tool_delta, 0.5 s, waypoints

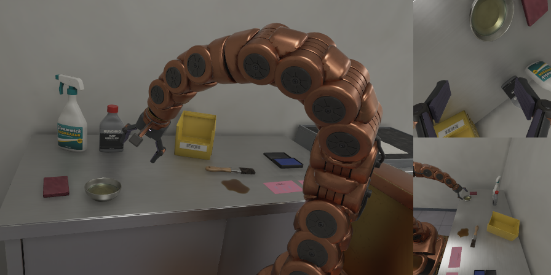R -142 345 807, -36 85 38, -89 -43 13, 86. Camera 493, 5 33 94, 99 -14 0

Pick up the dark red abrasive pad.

R607616579518509436500
